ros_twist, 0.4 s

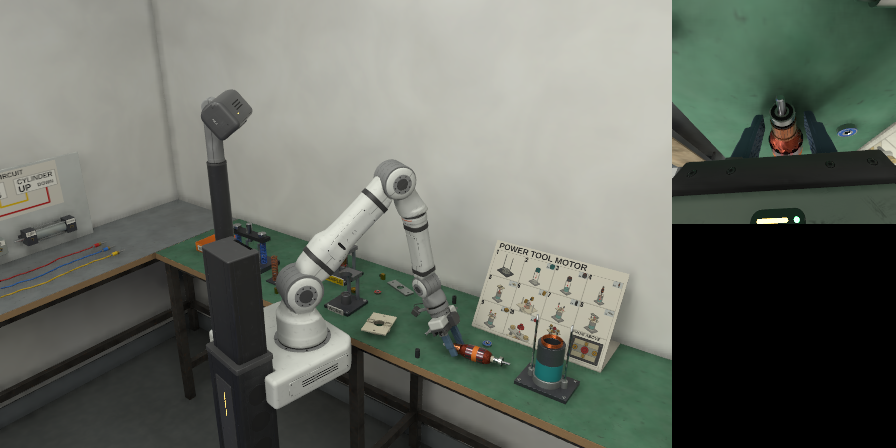R 477 -235 824, 15 -47 -87, 95 30 0, 47. Base. Camera -795 -1213 1899, 59 71 -38, 77 -64 -3

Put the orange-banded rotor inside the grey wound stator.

twist: {linear: {x: 0.001, y: 0.000, z: -0.001}, angular: {x: 0.00, y: 0.00, z: 0.00}}
gripper: {position: 0.008}
cmd_vel: {linear: {x: 0.000, y: 0.000}, angular: {z: 0.000}}
